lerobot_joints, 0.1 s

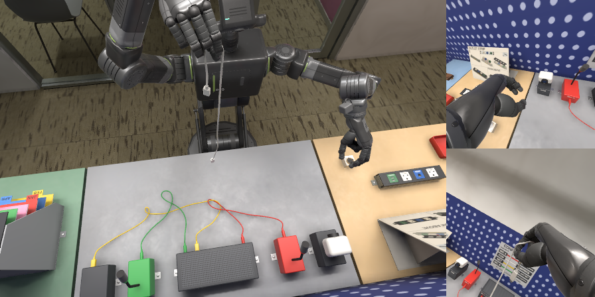R joints 141 21 -47 67 -108 97 -140, 421 -96 1529, 50 34 -80, 81 14 57, 0, tips 16 41 124, 20 49 118, 5 36 72, -10 36 101, -19 34 60. L joints 91 61 -47 114 -115 103 -92, 497 306 1135, 28 -33 -90, -77 -64 0, 23, tips 17 -47 122, 21 -85 126, 3 -85 125, -9 -33 67, -19 -34 60. Torso joints 240. Base. Camera 768 -137 1851, -44 8 -90, 14 99 2
{"right_j1.pos": 141.4, "right_j2.pos": 21.3, "right_j3.pos": -46.8, "right_j4.pos": 67.2, "right_j5.pos": -108.3, "right_j6.pos": 96.5, "right_j7.pos": -139.5, "right_grip.pos": 0, "right_thumb_x.pos": 15.9, "right_thumb_y.pos": 40.6, "right_thumb_z.pos": 123.7, "right_index_x.pos": 19.6, "right_index_y.pos": 48.8, "right_index_z.pos": 118.3, "right_middle_x.pos": 5.4, "right_middle_y.pos": 35.9, "right_middle_z.pos": 72.1, "right_ring_x.pos": -9.9, "right_ring_y.pos": 35.5, "right_ring_z.pos": 101.2, "right_little_x.pos": -18.9, "right_little_y.pos": 34.2, "right_little_z.pos": 60.3, "left_j1.pos": 91.1, "left_j2.pos": 60.9, "left_j3.pos": -46.6, "left_j4.pos": 113.6, "left_j5.pos": -114.9, "left_j6.pos": 102.8, "left_j7.pos": -92.3, "left_grip.pos": 24, "left_thumb_x.pos": 17.1, "left_thumb_y.pos": -46.9, "left_thumb_z.pos": 121.8, "left_index_x.pos": 21.2, "left_index_y.pos": -84.8, "left_index_z.pos": 125.9, "left_middle_x.pos": 3.5, "left_middle_y.pos": -85.4, "left_middle_z.pos": 125.3, "left_ring_x.pos": -8.9, "left_ring_y.pos": -33.2, "left_ring_z.pos": 67.4, "left_little_x.pos": -19.4, "left_little_y.pos": -34.5, "left_little_z.pos": 60.4, "t1.pos": 239.9, "forward.pos": 0.0, "left.pos": 0.0, "turn_left.pos": 0.0}

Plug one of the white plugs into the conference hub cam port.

{"right_j1.pos": 141.4, "right_j2.pos": 21.3, "right_j3.pos": -46.8, "right_j4.pos": 67.2, "right_j5.pos": -108.3, "right_j6.pos": 96.5, "right_j7.pos": -139.5, "right_grip.pos": 0, "right_thumb_x.pos": 17.6, "right_thumb_y.pos": 52.7, "right_thumb_z.pos": 119.6, "right_index_x.pos": 20.1, "right_index_y.pos": 37.8, "right_index_z.pos": 111.6, "right_middle_x.pos": 5.6, "right_middle_y.pos": 35.0, "right_middle_z.pos": 72.5, "right_ring_x.pos": -9.9, "right_ring_y.pos": 35.6, "right_ring_z.pos": 101.3, "right_little_x.pos": -19.1, "right_little_y.pos": 34.9, "right_little_z.pos": 60.4, "left_j1.pos": 91.1, "left_j2.pos": 60.9, "left_j3.pos": -46.6, "left_j4.pos": 113.6, "left_j5.pos": -114.9, "left_j6.pos": 102.8, "left_j7.pos": -92.3, "left_grip.pos": 24, "left_thumb_x.pos": 17.0, "left_thumb_y.pos": -47.0, "left_thumb_z.pos": 121.8, "left_index_x.pos": 21.0, "left_index_y.pos": -85.3, "left_index_z.pos": 126.6, "left_middle_x.pos": 3.0, "left_middle_y.pos": -85.9, "left_middle_z.pos": 125.5, "left_ring_x.pos": -9.4, "left_ring_y.pos": -32.7, "left_ring_z.pos": 67.4, "left_little_x.pos": -19.2, "left_little_y.pos": -34.0, "left_little_z.pos": 60.7, "t1.pos": 239.9, "forward.pos": 0.1, "left.pos": 0.0, "turn_left.pos": 0.0}
